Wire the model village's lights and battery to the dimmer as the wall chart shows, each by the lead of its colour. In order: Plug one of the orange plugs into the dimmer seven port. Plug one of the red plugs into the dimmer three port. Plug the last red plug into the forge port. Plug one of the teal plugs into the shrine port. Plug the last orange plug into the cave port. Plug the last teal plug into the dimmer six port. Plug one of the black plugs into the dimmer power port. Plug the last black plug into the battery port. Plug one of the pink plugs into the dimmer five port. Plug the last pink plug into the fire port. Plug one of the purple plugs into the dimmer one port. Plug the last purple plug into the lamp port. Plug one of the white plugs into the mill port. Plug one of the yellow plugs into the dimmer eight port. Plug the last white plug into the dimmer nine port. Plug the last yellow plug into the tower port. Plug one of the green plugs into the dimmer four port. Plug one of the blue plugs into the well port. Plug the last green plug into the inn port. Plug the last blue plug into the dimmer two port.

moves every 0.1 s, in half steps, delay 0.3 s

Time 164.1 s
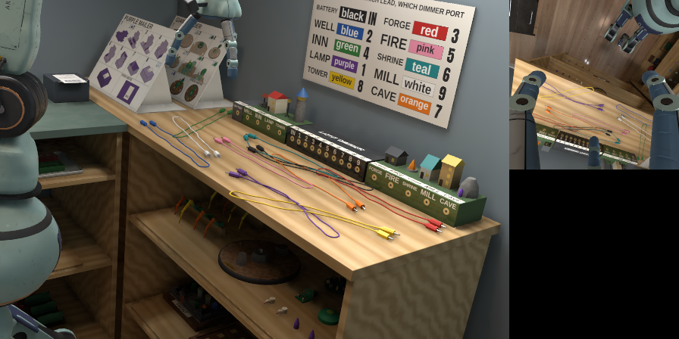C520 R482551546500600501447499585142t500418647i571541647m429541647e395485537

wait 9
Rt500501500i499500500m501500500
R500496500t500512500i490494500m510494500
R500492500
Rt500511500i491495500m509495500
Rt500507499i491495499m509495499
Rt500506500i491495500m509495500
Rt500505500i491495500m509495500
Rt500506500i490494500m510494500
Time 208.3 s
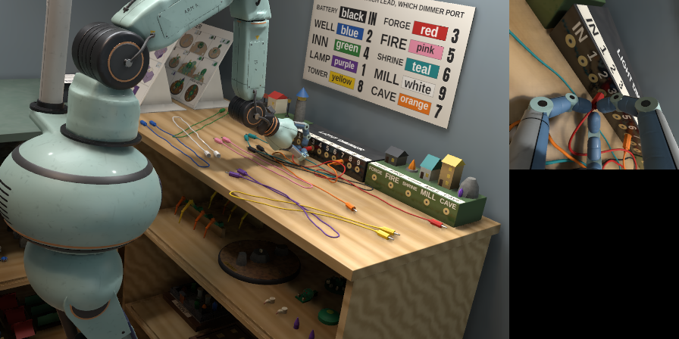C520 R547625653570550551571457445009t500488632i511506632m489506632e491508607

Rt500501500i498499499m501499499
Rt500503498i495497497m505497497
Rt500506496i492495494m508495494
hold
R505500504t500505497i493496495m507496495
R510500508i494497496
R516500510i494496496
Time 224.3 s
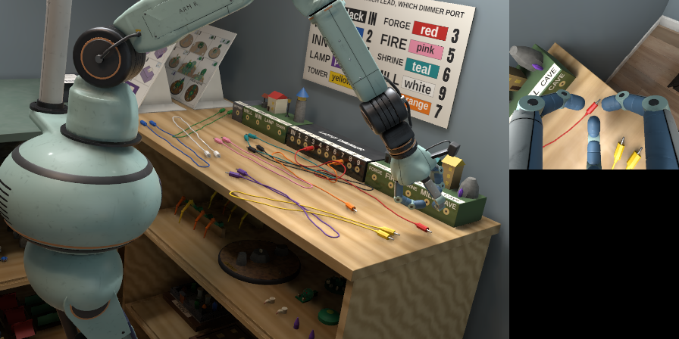C520 R607614545561578511440555442026t500477632i517510632m482510631e508502547

R498494506563580502500
R498494506563578502500
R496496505561578501500
R497496503562578499500
R496498505564578500500
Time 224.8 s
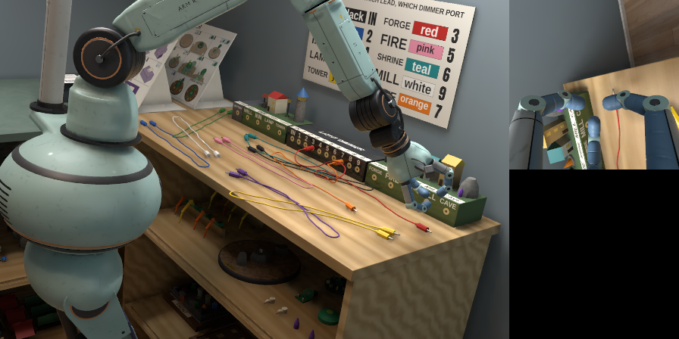C520 R607612545567573508429561536027t500478633i519511632m482511632e507500548

R495498507564578500500
R495500507563578497500
R495500507561578497500
R495500507561576497500
R495502507562576495500
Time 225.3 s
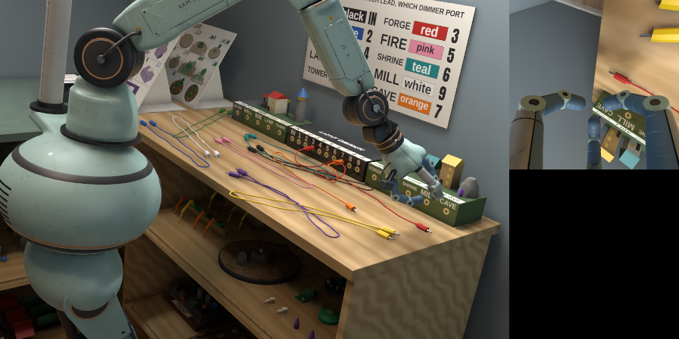C520 R606611547570571500482517597027t500478633i519511632m482511632e506498552

R495504507562578495500
R495504507562578495500
R495504507562578493500
R493506508562578493500
R493508508560578492500
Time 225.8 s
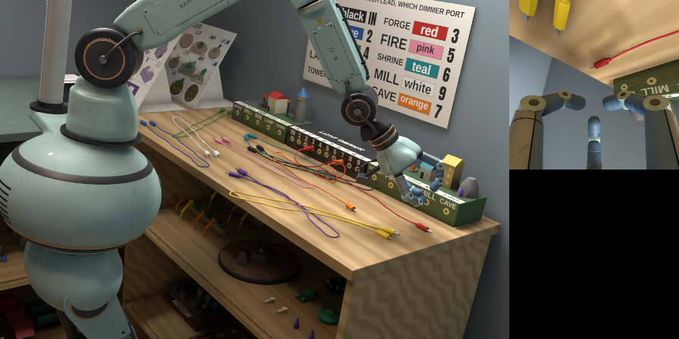C520 R604611549569572490550462577027t500478633i519511632m482511632e506498556

R493508508561580490500
R494508511559578490500
R494508511559580490500
R492510510555584488500
R492512510549584488500
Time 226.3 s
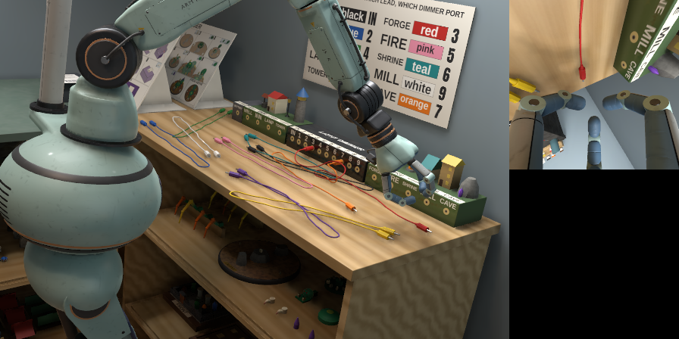C520 R603613550565574484576435503027t500478633i519511632m482511632e506499559

R492512510547584487500
R492510510547586487500
R493510512545584489500
R494510511541578492500
R495508509534566493500
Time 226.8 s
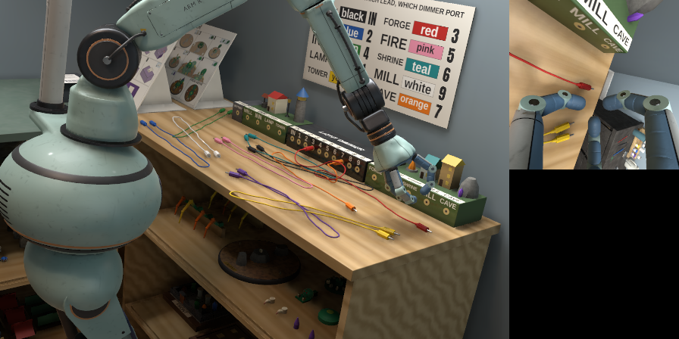C520 R600616553556579474529452417027t500478633i519511632m482511632e507501564

R495506507525550494500
R502510507511532498500
R509520510492518505500
R513526511480510508500
R512522509480508508500
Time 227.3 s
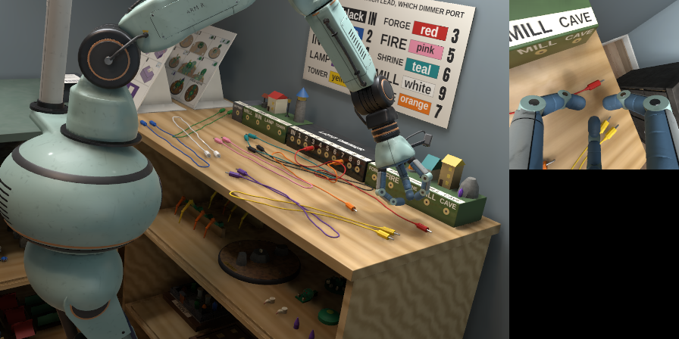C520 R598618556543585470465485408027t500478633i519511632m482511632e509504566

R506512506485506505500
R503506503
hold
hold
R510504491500502500500
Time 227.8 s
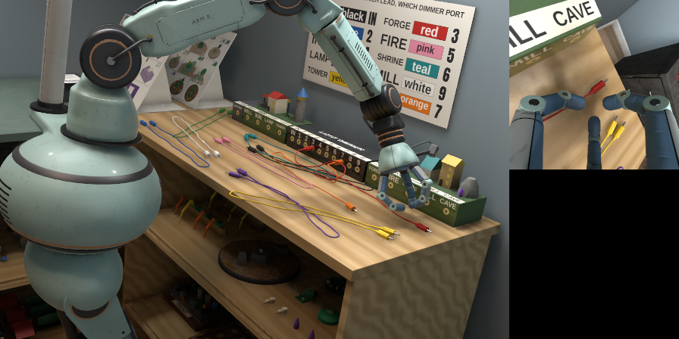C520 R600623558534583455455472415027t500478633i519511632m482511632e513515572

R520510480500506500500
R525518473498508499500
R525520473498506499500
R518522479
R509524488500502500500
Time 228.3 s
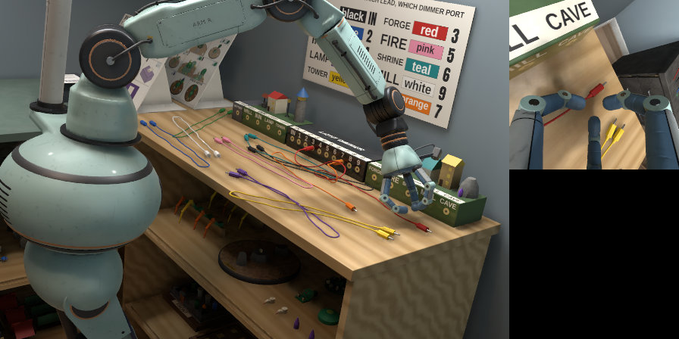C520 R603625556533582454454472416027t500478633i519511632m482511632e515518571

R504522495
R503516497
R501510498
hold
Rt500499501
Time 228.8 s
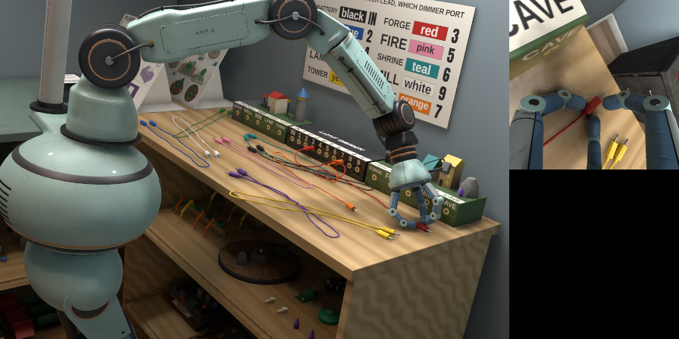C520 R607631551531582452451471418027t500478632i519511632m482511632e518526569

hold
Rt500504501i496498500m504497500
hold
Rt500505501
Rt500504500i496497500m504497500
Rt500504500i496497500m504498500
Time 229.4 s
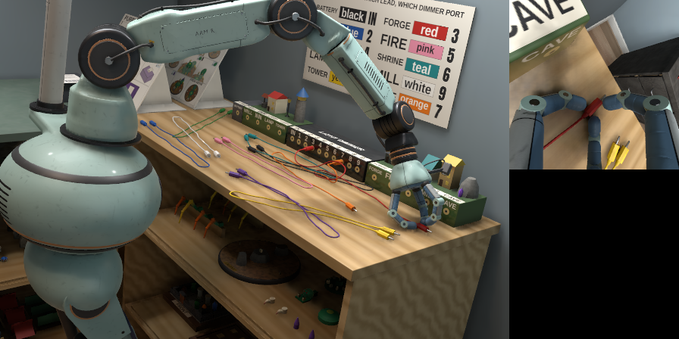C520 R607631551532582453451472418026t500480632i518511633m482511632e518526569

Rt500504500i496497500m504498500
Rt500499500i496498500m499500500
Ri498499500m499500500
Rt500501499i497499498m503497498
Rt500504498i496498497m506496496
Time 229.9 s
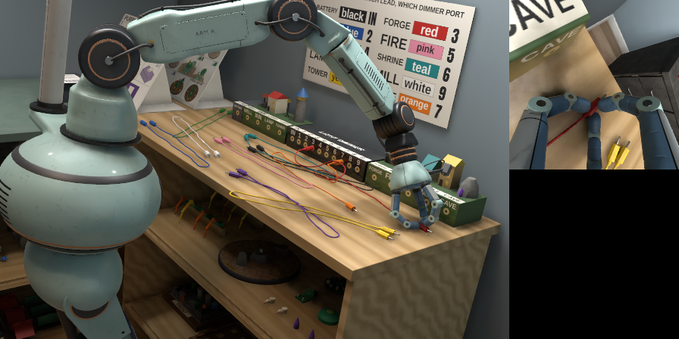C520 R607631551532582453451472418012t500486633i512507633m488508633e518526569

R500504500
R500498500
R498488499t500504498
R498478499i499500500m505495496
R500472500t500503498i501501501m504495497
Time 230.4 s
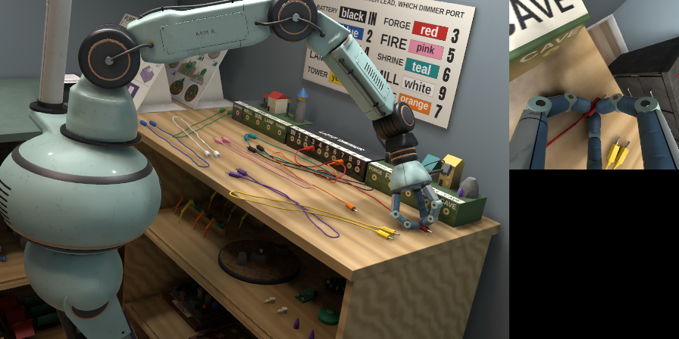C520 R607631551532582452451472418011t500486632i510506631m488508632e519526569

R500472500i501501502
R500476500
R500486500
hold
R500500500
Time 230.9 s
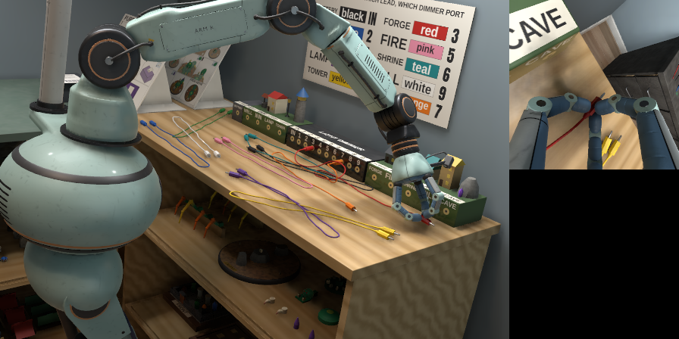C520 R607626551532582452451471418009t500486632i509505630m489508632e517522569

Rm503494497
R500498500
R496488505
R491476512500498500500
R483462524501490498500
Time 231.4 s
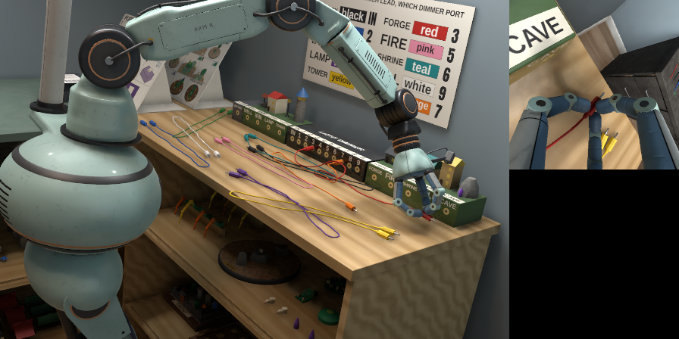C520 R607624551532582452451471418010t500486632i509506632m489508633e517521569

R476452536499478497500
R466454547497462497500
R459464553498448495500t500505497i501499500m504494496
R458476557500444494500i500499500
R459484553499446496500t500506496m505493495
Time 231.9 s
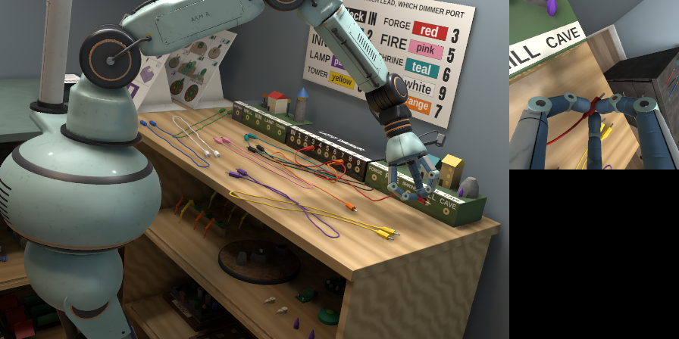C520 R603615557539581456461471413010t500486632i510506632m488508633e512512571

R466490547499450497500i499499499
R470496540499458497500
R474500535501464496500t500505497
R478500530501468496500i499499500
R482502525499472497500
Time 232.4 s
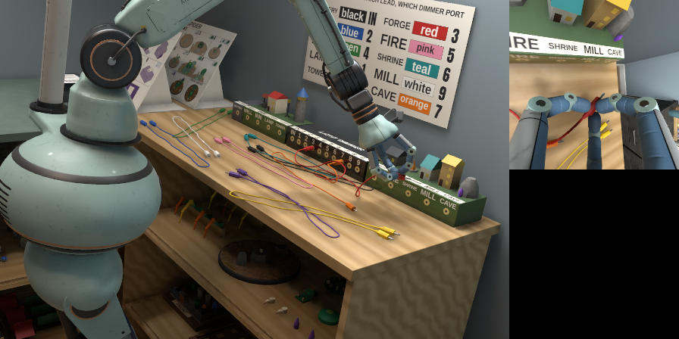C520 R593609572559578479505471405010t500486632i510505632m488507633e500495572

R485502524499474497500t500504497i501501501m504495496
R485504524501476498500
R483506524501476498500
R484506526499474497500
R484506526499472497500
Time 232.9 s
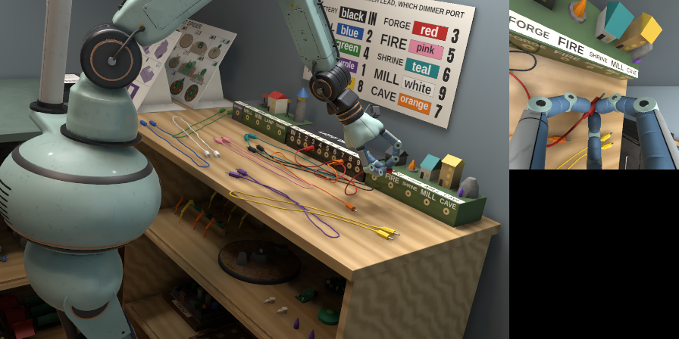C520 R588609580565576496530470409010t500486632i510505632m488507633e497491571

R481510529499470497500
R478512532499466496500
R475518540499460496500
R474524544501456496500t500505497i500499500m504494496
R477532545501458496500i499499499m505494495
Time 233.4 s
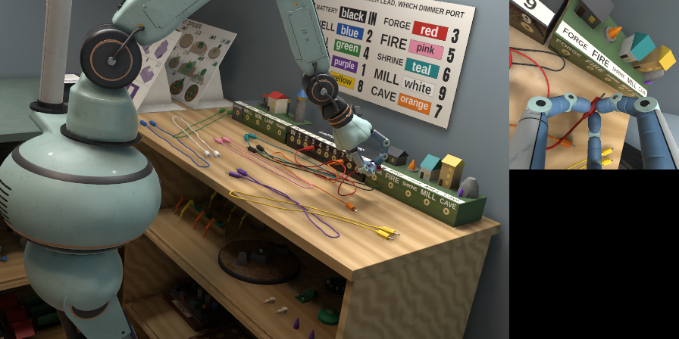C520 R583612588566574512551468420011t500486632i511506632m488507633e496490570

R485536541499464497500i498499499
R505538534501476498500m506493495
R518538526i500500501m504494496
R520530516t500504498
R516518510
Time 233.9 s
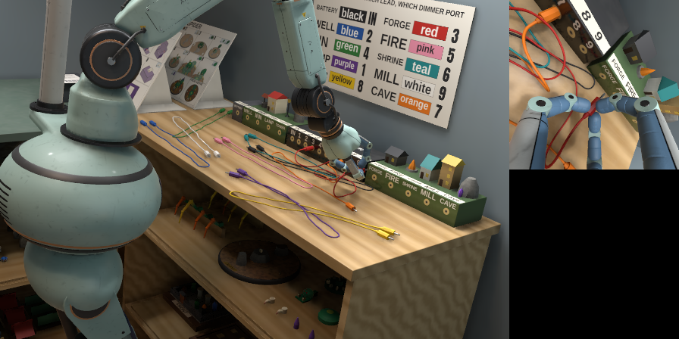C520 R577619599560572534574465443010t500486632i510505632m488507633e500494571

R507508505t500504497m504495496
hold
Rt500504498i496499497m505497497
hold
hold
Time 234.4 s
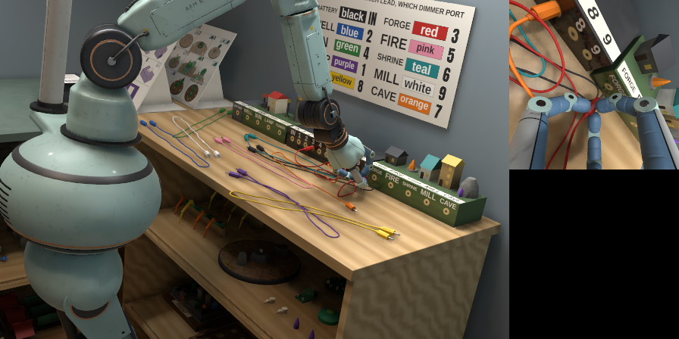C520 R581625603560572536575465444010t500486632i510505632m488507633e505501572

hold
hold
R509502505498498499500
R517502511
R516502510500498500500
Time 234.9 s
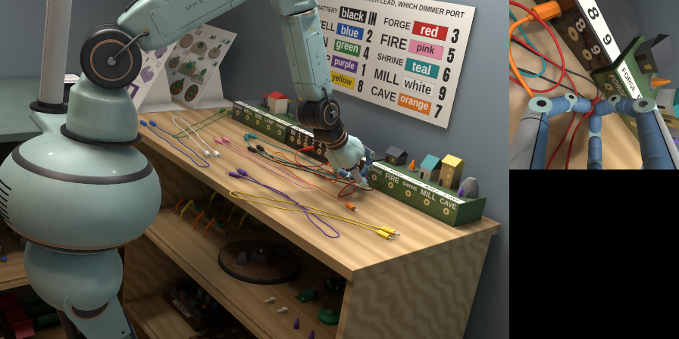C520 R581625603560572536575465444008t500486633i508505630m489508633e505501572

R512500509
R507500505
R505500504501500498500
R501500503505498491500
R501498503511496483500
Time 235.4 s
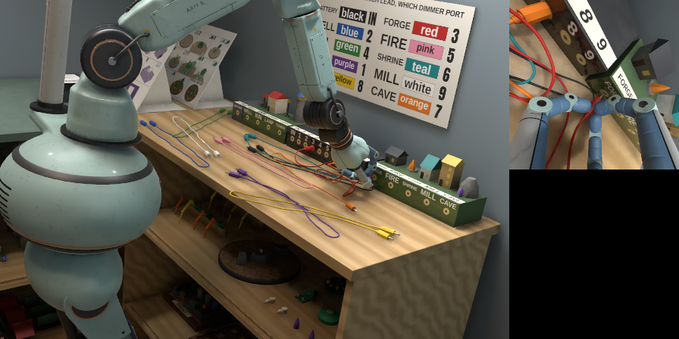C520 R584625605559572536576465445008t500486633i508505630m489508633e506503573

R500498500514496479500
R500498500514496479500
R500500500514496479500t500503499i501500502m503496498
R500498500514498479500
hold
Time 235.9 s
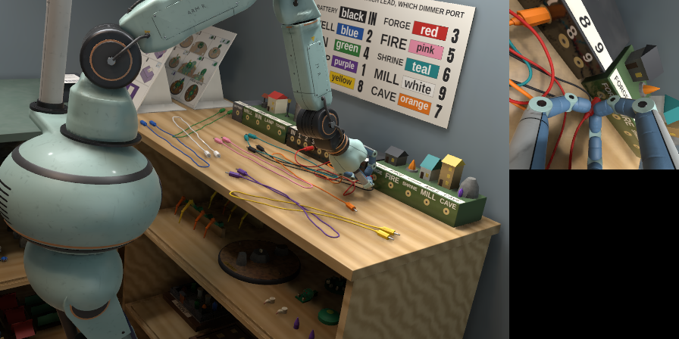C520 R585625605566561543573460444008t500486633i507504629m489508633e508505572

R502500501502498494500
R502500501501498498500i499500499m504496497
Rt500504498i499499499m505495497
Ri499500499m504496497
Ri498499499m506495496
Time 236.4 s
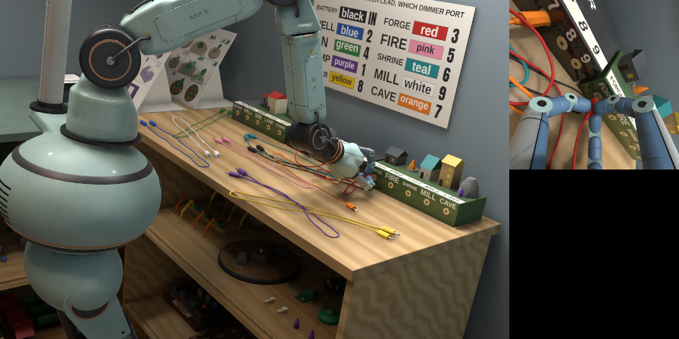C520 R585624605572550548569456442009t500486633i508504631m488508633e511510571

Rt500506496i497498497m508494494
Rt500507496i496497497m509493494
R501502503i496497497m510492493
R503502503t500508495m510492492
R505502504
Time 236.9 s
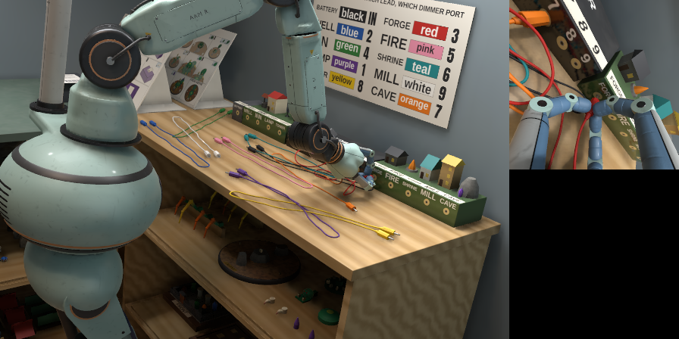C520 R585624605572550548569456442007t500487633i506504630m489509633e511510571

R506502506i496498497
hold
R506500506
R505502504
R505500504
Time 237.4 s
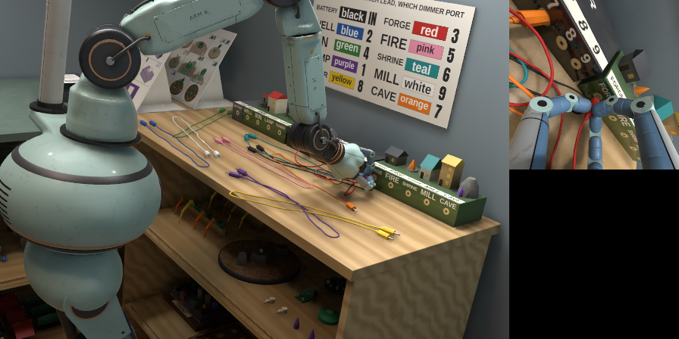C520 R585624606572550548569456442006t500487633i505503629m489509633e511510571

hold
hold
hold
R503502503
hold
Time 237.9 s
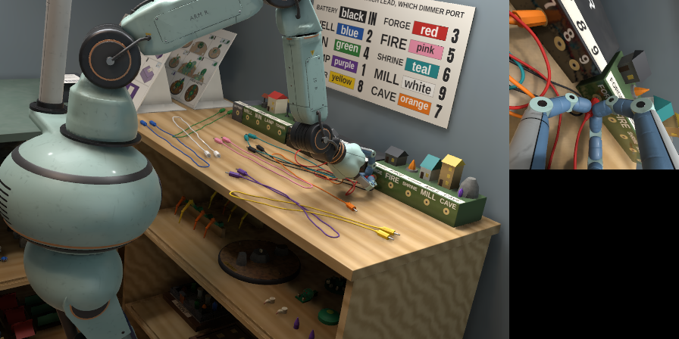C520 R586624606572550548569456442006t500487633i505503628m489509633e511510571

hold
hold
R501500503
Rt500505497i500500501m506494495
Rt500500499i505503503m501497498
Rt500497499i509505504m497499499
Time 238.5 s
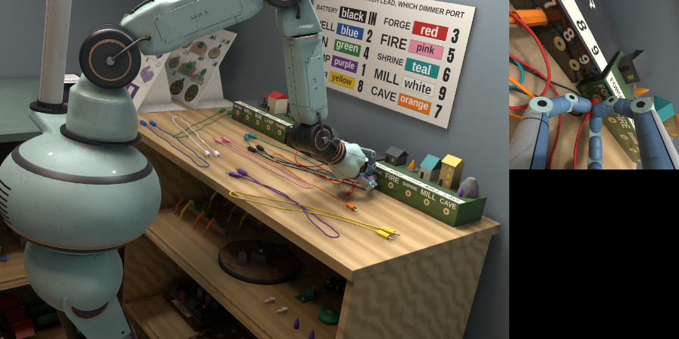C520 R586624606572550548569456442006t500487633i505503628m489509633e511511571

Rt500497500i509505504
Rt500497500m497500499
Rm497500500
R496500499m498500500
R491500495m500500501
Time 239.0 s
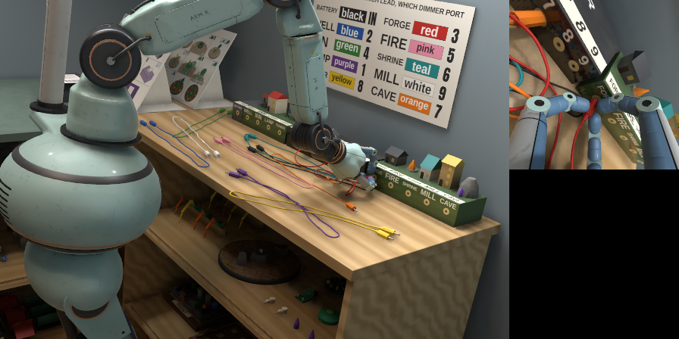C520 R586624607572550548569456442015t500484632i513507632m487508632e511510571

R487500489m501500500
R489502490500496500500t500501500
R492504493500492500500
hold
hold
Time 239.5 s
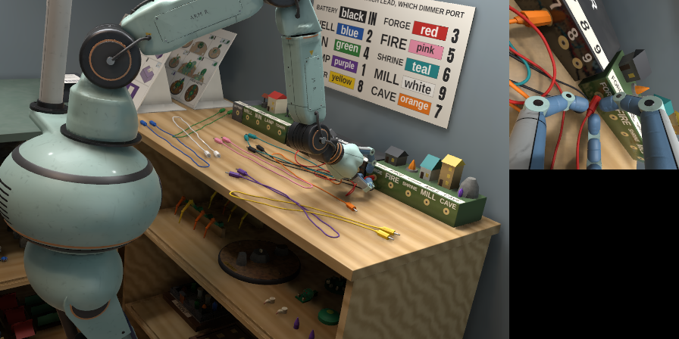C520 R584624605572550549569456443018t500483632i514508633m485509633e511510571

R500500500
Rt500504500i496498500m504497500
hold
Rt500504500i495497500m504498500
Rt500504500i495497500m504498500
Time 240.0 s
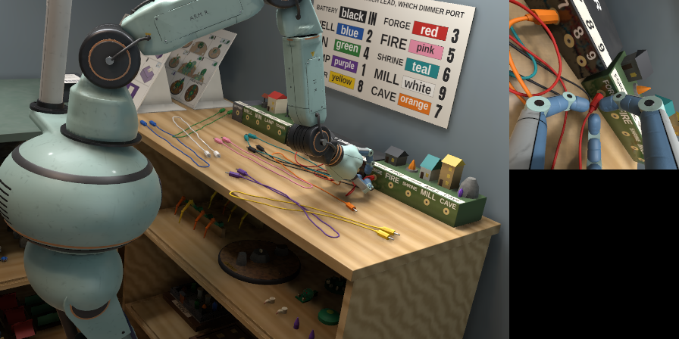C520 R583625604570550551571456445017t500484632i514508633m486508632e512510569

Rt500504500i495497500m504498500
Rt500504500i495497500m504497500
Rt500499500i499500499m501500499
Rt500503498i496498497m504498497
Rt500505496i493496494m507496494
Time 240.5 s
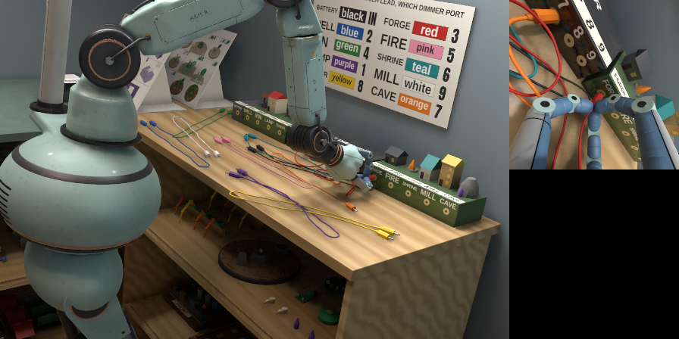C520 R583625604570550551571456445005t500490633i508505633m490506633e512510569

Rt500506497i492496495m508495495
R503500503t500507496i492495494m509495494
R510500508
R514500509i492495494
R517502511
R517502511
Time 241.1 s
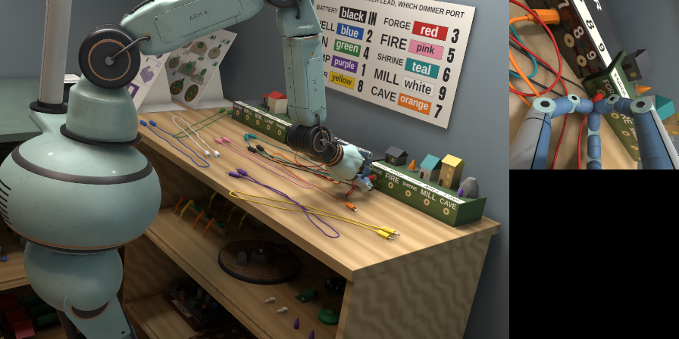C520 R583625604570550551571456445004t500489633i507504633m491505633e512510569

R517498512
R513500511
hold
R514502509
hold
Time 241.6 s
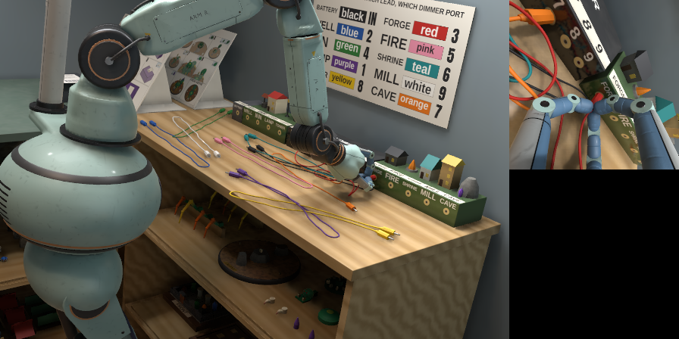C520 R585625605570550551571457445004t500489633i507504632m490505633e512511570

hold
R507502505
R502502501
R500502500t500503497i497498497m505497496
R502502501t500495499i505503499m497502498
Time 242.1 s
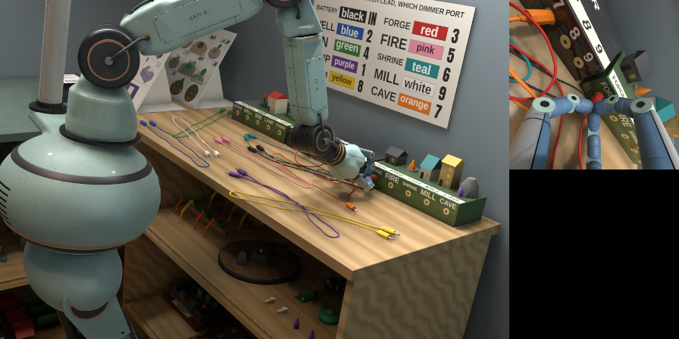C520 R585625605570550551571456445004t500489633i507504632m490505633e512511570

Rt500489500i511506500m492505499
Rt500488501i512507501m490506500
Rt500492500m492504501
Ri504502501m496502501
hold
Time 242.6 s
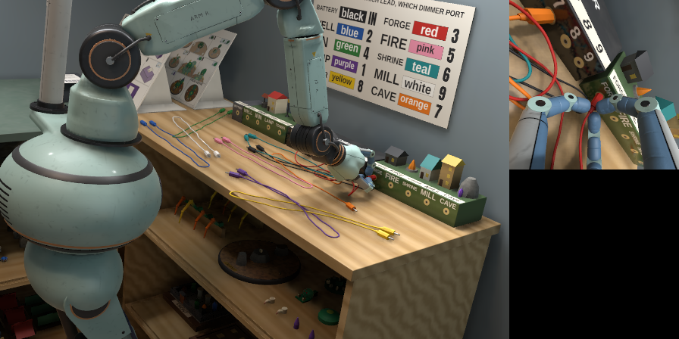C520 R585625605570550551571456445015t500483633i512507631m487508632e512511570

hold
R496500499
R493500495
R486496491t500500501
R481492487
R486494491t500501501
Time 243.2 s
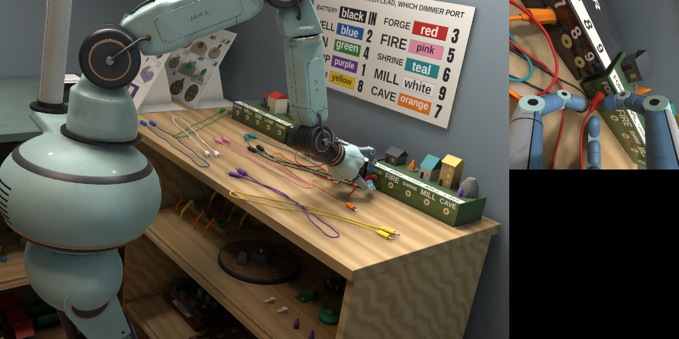C520 R584625605570550551571456445028t500478632i519511633m481511633e512511569

Rt500501500
hold
hold
R490490492
R478478485
R461464479500498500500
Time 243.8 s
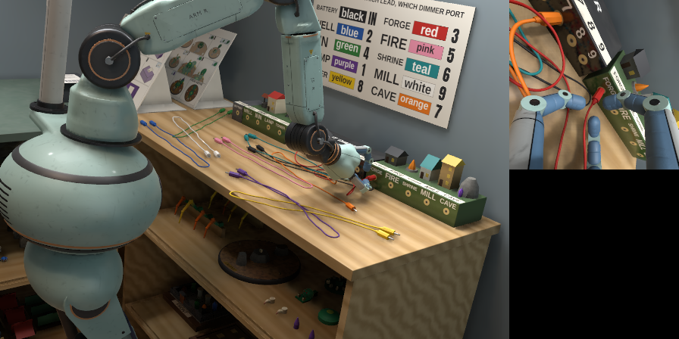C520 R581624603570550551571456445027t500478633i519511633m481511633e511509568

R448456485497494501500
R437458515492484504500
R430464551490474505500
R426468580487466506500
R424474592485462507500
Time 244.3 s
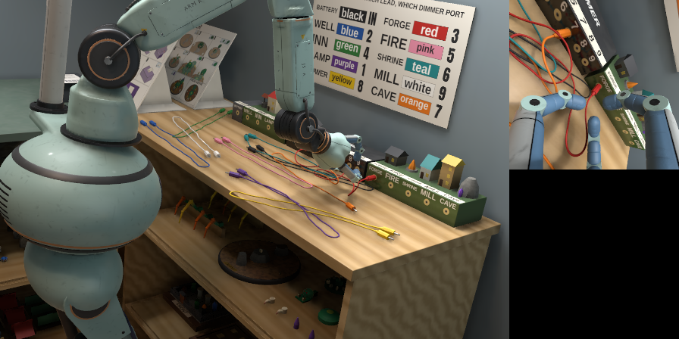C520 R574617599569550552572456447027t500478633i519511633m481511633e506501566

R420480597485460507500
R421484599485458507500
R421492599484458509500
R421498599484460509500
R423502602485460507500
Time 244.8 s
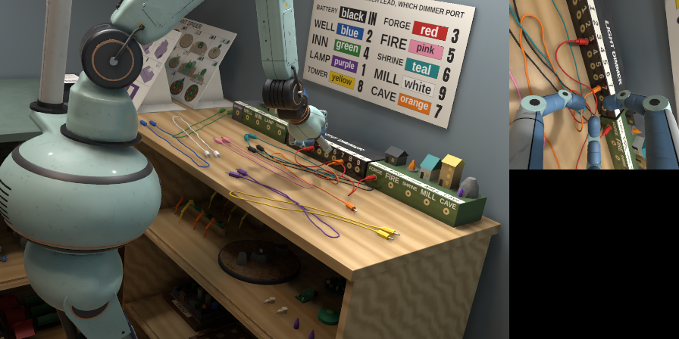C520 R551608622546562564587455480027t500478633i519511633m481511633e494488573

R421508601485458507500
R422514597485460507500
R425518596484462509500
R427524597484462509500
R430530592487464506500
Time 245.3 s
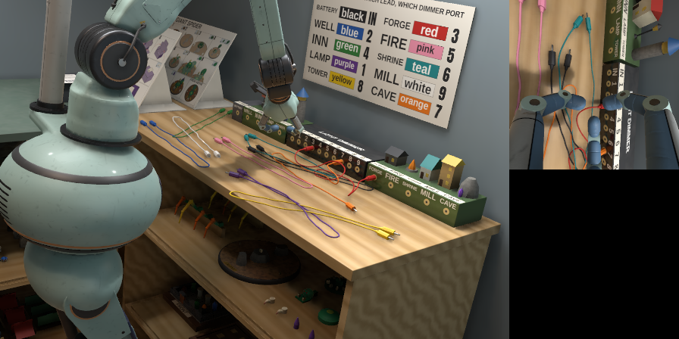C520 R528609649517574565590461520027t500479633i519511633m481511633e484485585

R446540572490472505500
R464546551494482504500
R483542530
R495530513500496500500
R499514504
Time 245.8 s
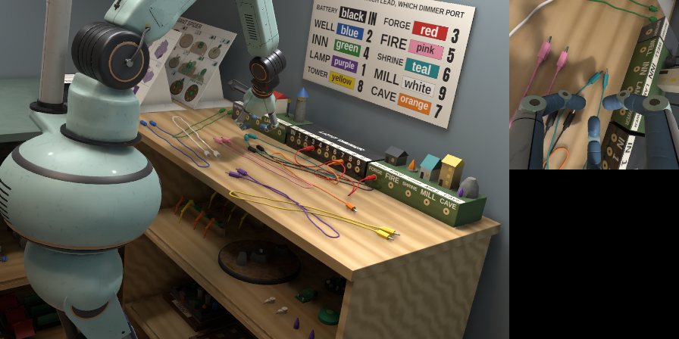C520 R510618672494582557581471551027t500479633i519511633m481511633e481491600

R500504500500500500500
hold
hold
R498504512
R495510526
R491516535502500501500
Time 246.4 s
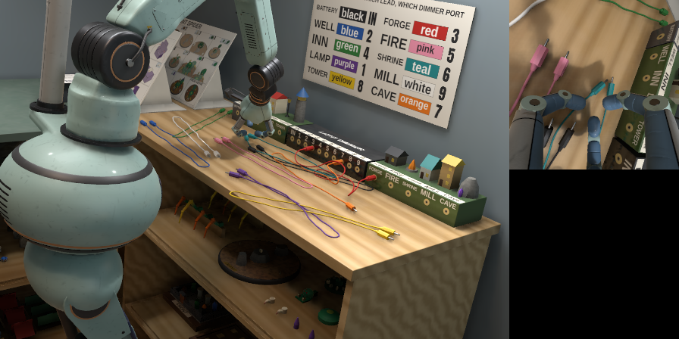C520 R508623675492582556580471553027t500479633i519511633m481511633e483497605

R491520535
R496522524
R498524512500498500500
R500520506
R501516504
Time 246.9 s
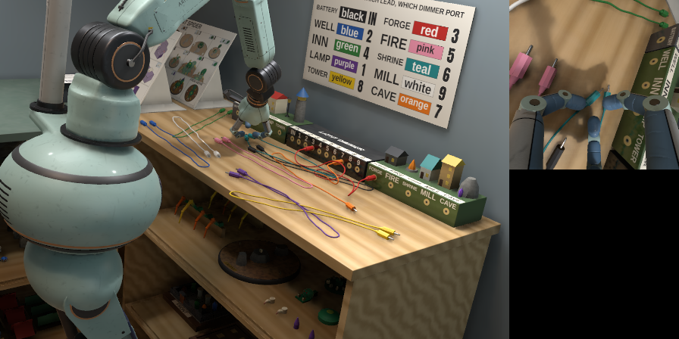C520 R507626682492582557580471553027t500479633i519511633m481511633e483501609

R501508503
hold
hold
Rt500504501i496498500m504497500
hold
